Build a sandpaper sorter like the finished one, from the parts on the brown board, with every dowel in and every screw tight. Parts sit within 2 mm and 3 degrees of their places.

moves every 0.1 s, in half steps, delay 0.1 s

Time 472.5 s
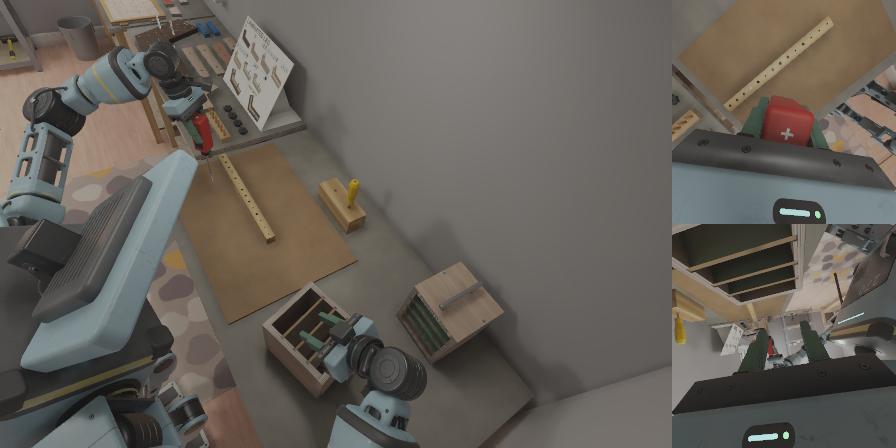C553 R512674316438555556433500426044e504668224 L424669451531594489467500406042e339649438

R587550501511502514500
R586550502513502513500e520514539
R585552500513500513500e523516552
R584554498513500513500
R579558495513500513500
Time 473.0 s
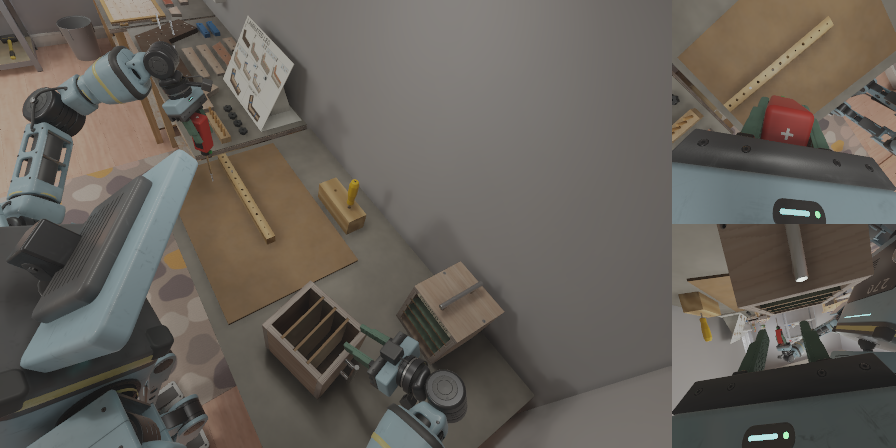C553 R533687315432540562432499426044e508672233 L424669451531594489467500406042e339649438

R565564486513500513500e517548568
R550568476511500512500e512556561
R519572464510500513500e498564522
R487572453511500514500e486564473
R466566447511500514500e475556441
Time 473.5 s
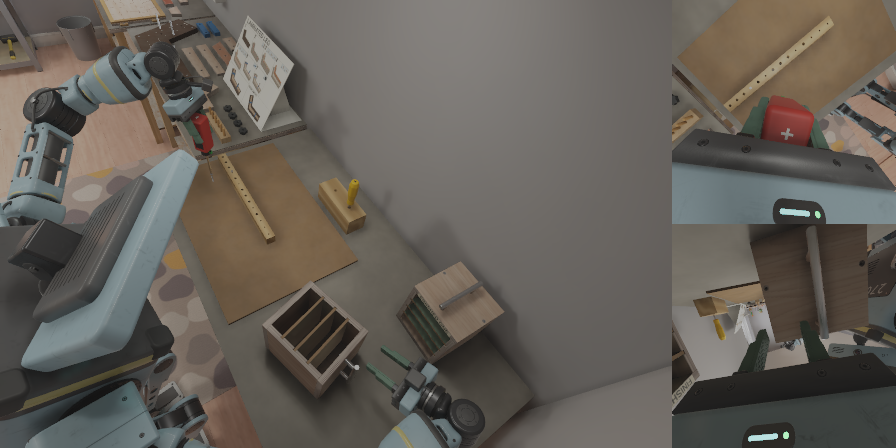C553 R545705309428524565433499426044e512685248 L425670451531594489467500406042e339649438

R459556449511500512500e473542435
R468536464507500508500e479524452
R482520481503500505500
R493508492
hold
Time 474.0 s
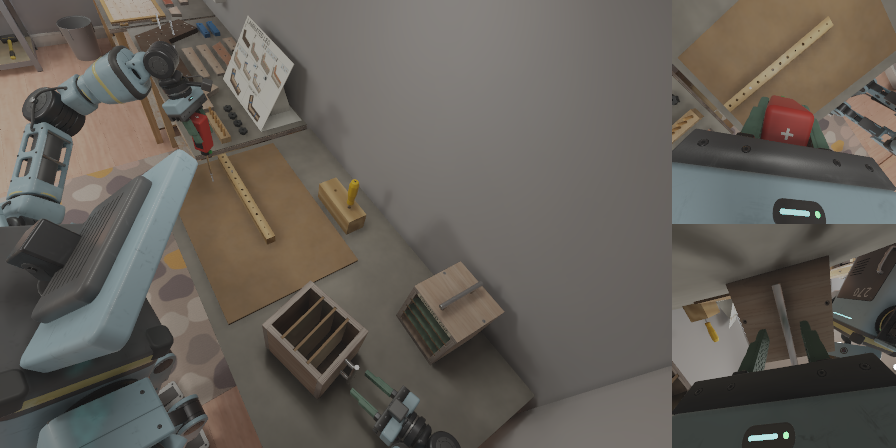C553 R537716299427514567432499426044e507694235 L424669451531594489467500406042e339649438

hold
hold
hold
R486502511
R471506523
R466508526e489510478
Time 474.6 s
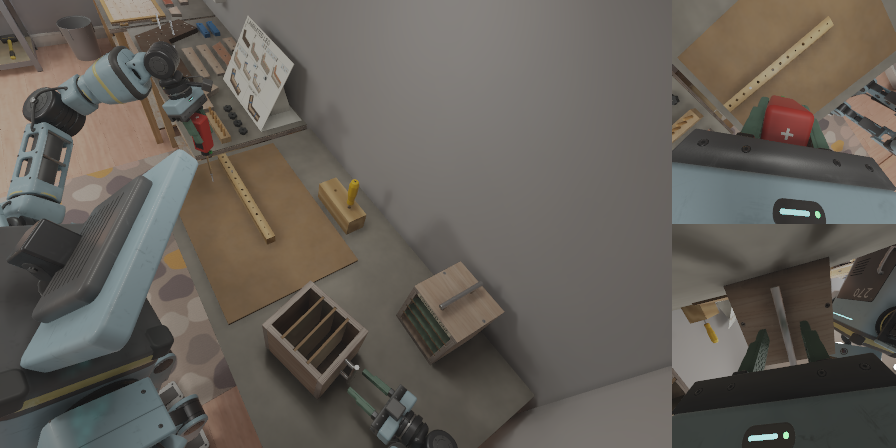C553 R534717302427514567433499426044e506695233 L424669451531594489467500406042e339649438

R468506523e489512481
R480504515e493506489
hold
R500500500
R500500500500500500460
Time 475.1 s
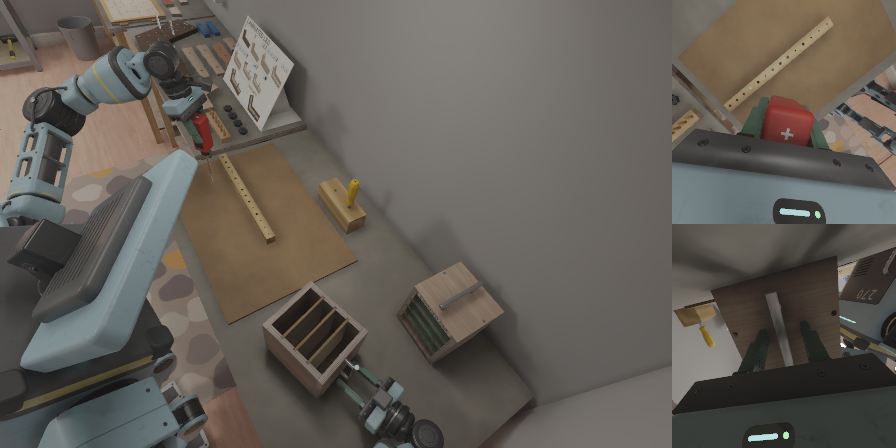C553 R530718305427514567432499426044e504696230 L424669451531594489467500406042e339649438

R500500500500500500460
R500500500500500500461
hold
hold
hold
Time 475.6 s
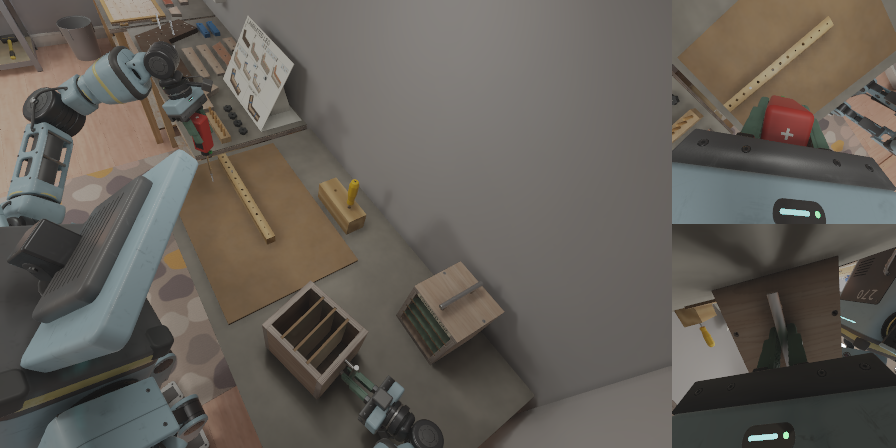C553 R530718305427514567432499426011e504696230 L424669451531594489467500406042e339649438

hold
hold
R493480505492500491500
R486458511484500482500
R475436521477500474500
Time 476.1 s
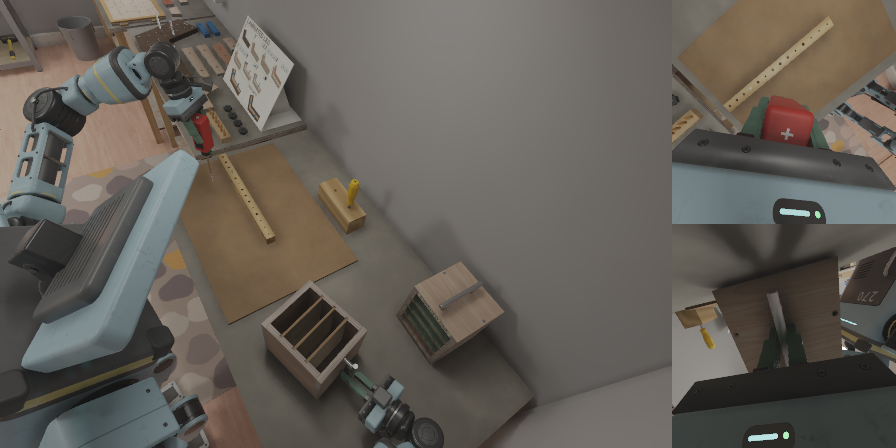C553 R529716306428520566432499426011e504695229 L425669451531594489467500406042e339649438

R467428525474500469500
R462424531472498467500
R460430534472498467500
R455436536472500467500
R453442539474500469500
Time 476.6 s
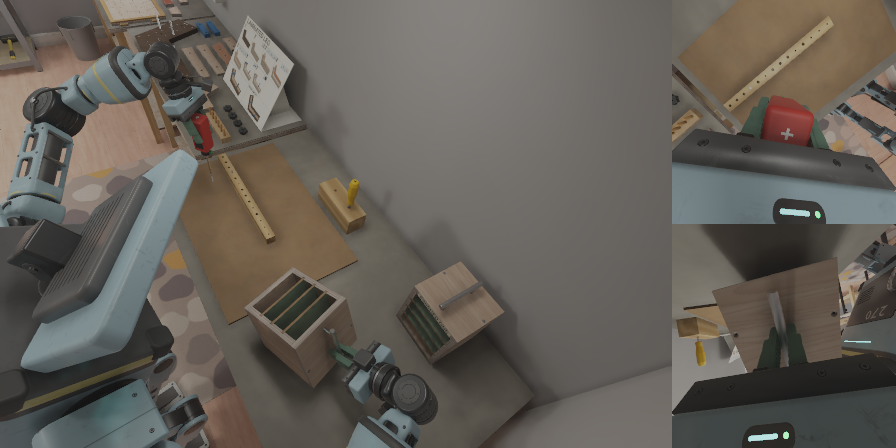C553 R520698314440558555432499426011e505683225 L425669451531594489467500406042e339649438

R448448542474498469500
R445454546472498467500e524464556
R441462547472498467500e524462566
R441468547472498467500e522462574
R437476549474498469500e519460588
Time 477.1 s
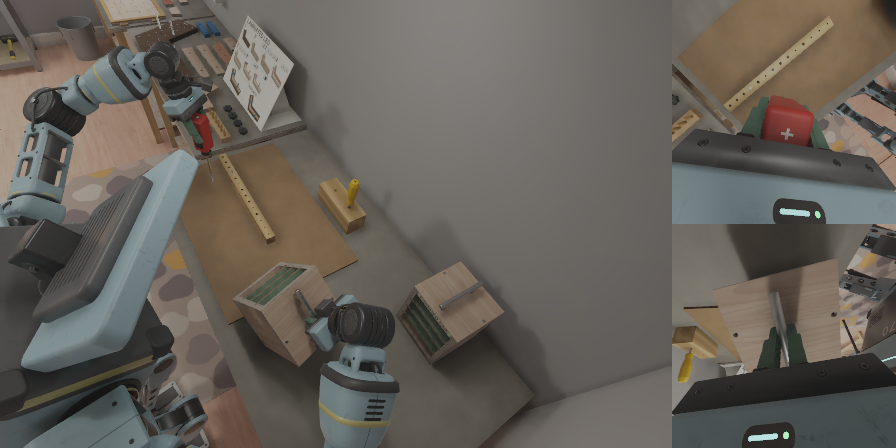C553 R506686326462586534432499427011e510674238 L425669451531594489467500406042e339649438

R436484551472496467500e513450598
R434492552471496469500e503436598 Le500500500
R436498551471496469500e491418591
R439504546474496471500e479414586
R447506540476498476500e470416579
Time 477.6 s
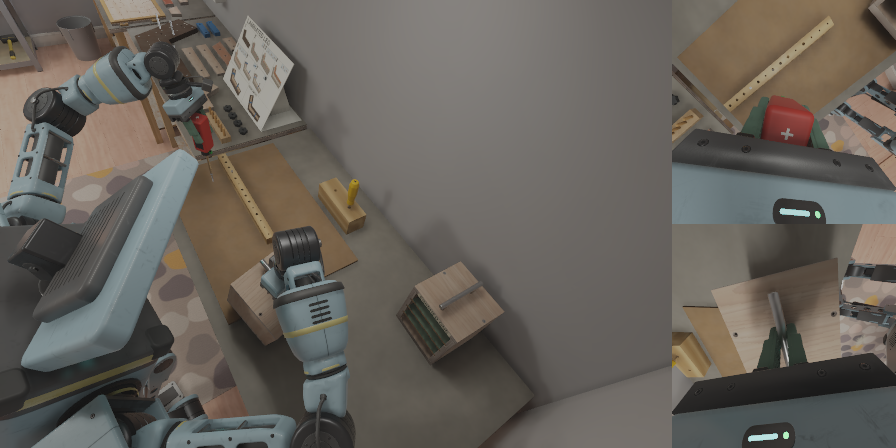C553 R489682341491599508432500427011e512657264 L424670451531594489467500406042e339649438

R455498533478498480500e466428570
R463486527483498483500e467446563
R466474532489500488500e468460562
R466472539492500491500e469472560
R465480546e471482559
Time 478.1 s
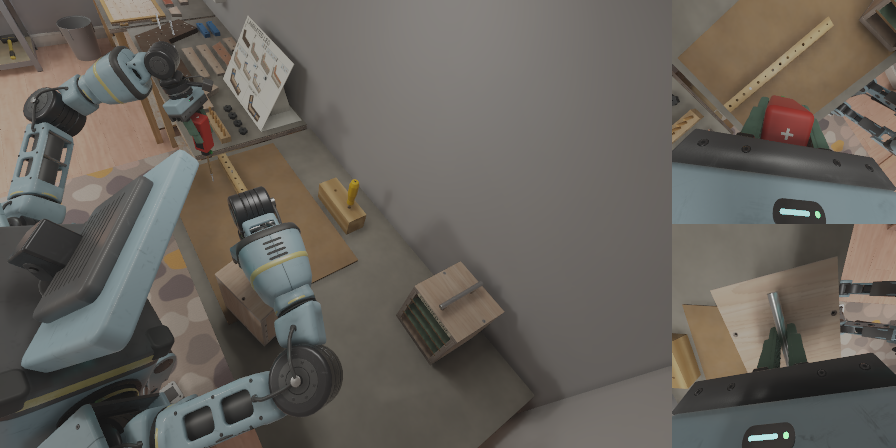C553 R478681350508599491432499427011e504641284 L425669451531594489467500406042e339649438

R466486552e470486556
R466490552e471490551
R466490552e467490553
R466490552e466492552
R466490552e463492552
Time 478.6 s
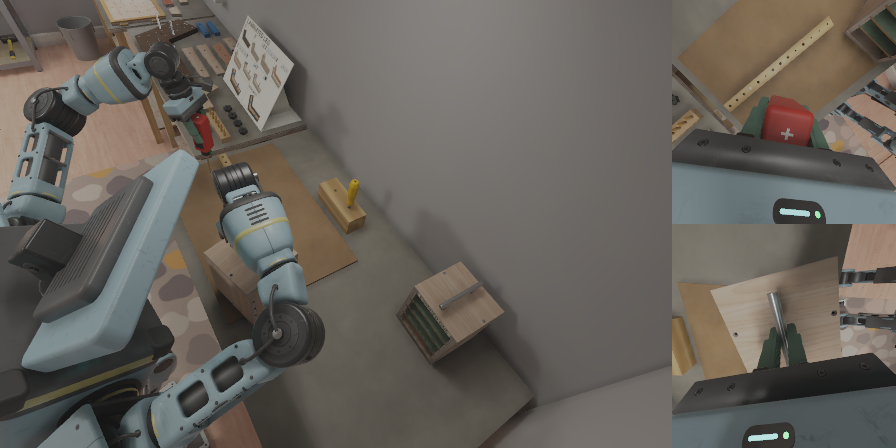C553 R469680365509599490432499426011e496638299 L425670451531594489467500406042e339649438

R467492550
R470496543
R483502525
R492506507
R500506497
